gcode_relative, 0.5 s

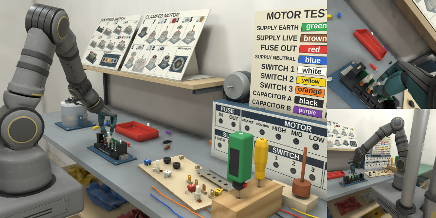R 419 206 79, 0 -1 -100, 100 -3 0, 4, tips 13 27 105, 13 49 106, 6 38 52. Base. Camera -135 -810 442, 61 76 -23, 78 -63 0

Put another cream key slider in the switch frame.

G91 G1 X0.0 Y0.0 Z0.0 A0.0 B0.0 C0.0 S7.3
M100 (thumb) -0.3 -1.6 -0.9
M100 (index) -0.1 3.4 -1.1
M100 (middle) 0.0 -1.0 8.1
